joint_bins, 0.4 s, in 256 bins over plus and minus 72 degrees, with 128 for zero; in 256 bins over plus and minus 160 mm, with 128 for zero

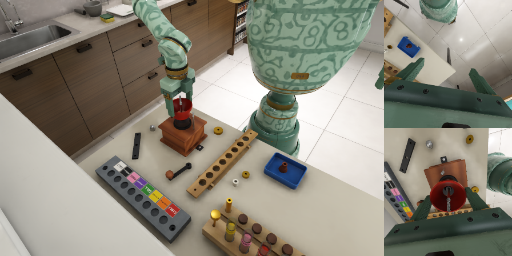R joints 47 89 -63 125 104 -88 6, 312 -408 162, 0 0 -100, -85 53 0, 80. L joints 102 48 -90 126 135 -113 115, 362 181 308, 0 1 -100, 0 100 1, 110. Torso joints 408. Base. Camera 917 -271 654, -71 -12 -70, -13 99 -4

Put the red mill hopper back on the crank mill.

124 125 125 125 121 134 126 171 128 128 128 128 128 128 128 255 128 128 128 128
